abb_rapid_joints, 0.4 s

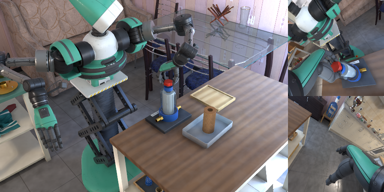R joints 79 120 -64 131 -96 58 -147, 371 -449 211, 0 1 -100, 97 -25 0, 96, tips 15 -12 123, 21 106 124, 4 106 125, -13 107 122, -28 104 102. L joints 116 38 -101 88 138 -106 -113, 421 135 231, 1 -1 -100, 98 22 0, 34, tips 15 -25 124, 21 -73 125, 4 -75 125, -13 -71 122, -28 -73 110. Torso joints 229. Base. Camera 1259 -701 968, -64 52 -57, 65 76 -5
T_ROB_R: MoveAbsJ [78.7,120.2,-64.3,131.4,-96.1,57.6,-146.6], vmax, fine, tool0;
T_ROB_R: g_MoveTo 96.0;
T_ROB_R: Set_thumb [15.0,-12.1,123.1];
T_ROB_R: Set_index [21.1,105.7,124.2];
T_ROB_R: Set_middle [4.0,106.3,125.3];
T_ROB_R: Set_ring [-12.5,106.7,121.6];
T_ROB_R: Set_little [-28.1,104.4,102.2];
T_ROB_L: MoveAbsJ [115.9,37.6,-100.6,88.5,137.7,-106.3,-112.6], vmax, fine, tool0;
T_ROB_L: g_MoveTo 34.3;
T_ROB_L: Set_thumb [15.3,-24.6,123.6];
T_ROB_L: Set_index [21.3,-72.6,125.1];
T_ROB_L: Set_middle [3.6,-75.1,124.8];
T_ROB_L: Set_ring [-12.6,-71.2,121.7];
T_ROB_L: Set_little [-27.9,-73.2,109.5];
Set_torso [228.6];
Set_base [0.0,0.0,0.0];

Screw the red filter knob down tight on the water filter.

T_ROB_R: MoveAbsJ [78.7,120.4,-64.3,131.6,-96.0,57.6,-146.6], vmax, fine, tool0;
T_ROB_R: Set_thumb [14.9,-12.0,123.1];
T_ROB_L: MoveAbsJ [124.9,25.8,-111.6,88.9,130.4,-115.7,-152.9], vmax, fine, tool0;
T_ROB_L: g_MoveTo 19.2;
T_ROB_L: Set_thumb [16.0,-52.2,114.1];
T_ROB_L: Set_index [20.5,-55.5,120.4];
T_ROB_L: Set_middle [4.6,-65.7,122.7];
T_ROB_L: Set_ring [-12.6,-72.0,121.6];
T_ROB_L: Set_little [-27.9,-73.0,109.5];
Set_base [-0.1,0.0,0.0];
